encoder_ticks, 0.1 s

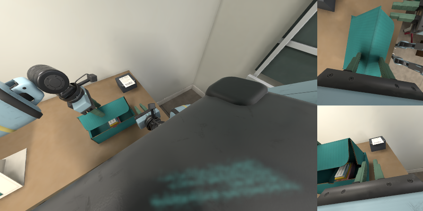R joints 55 42 -84 129 -34 -85 88, 453 -152 130, 97 -1 -26, 0 -100 1, 19. L joints 102 20 -86 88 90 -78 -24, 505 15 188, 1 -25 -97, -100 1 -1, 52. Torso joints 475. Base. Camera 126 -44 586, 48 -35 -80, -59 -81 0
2671,2529,1092,3513,1665,1081,3045,19,3204,2279,1064,3049,3071,1163,1776,52,475,0,0,2048

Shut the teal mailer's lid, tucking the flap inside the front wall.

2707,2564,1145,3541,1837,1097,3002,19,3194,2298,1042,3107,2981,1216,1819,51,474,0,0,2048
